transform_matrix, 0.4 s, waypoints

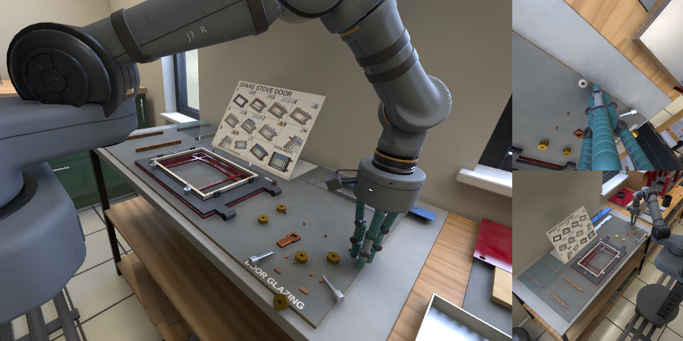R 560 -242 32, 0 0 -100, -18 -98 0, 16. Base. Camera 125 -335 385, 67 61 -43, 70 -72 7
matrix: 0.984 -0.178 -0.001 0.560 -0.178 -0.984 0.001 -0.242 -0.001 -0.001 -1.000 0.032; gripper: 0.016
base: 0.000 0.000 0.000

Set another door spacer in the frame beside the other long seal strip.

matrix: 0.960 -0.278 0.000 0.562 -0.278 -0.960 0.000 -0.236 0.001 0.000 -1.000 0.075; gripper: 0.000
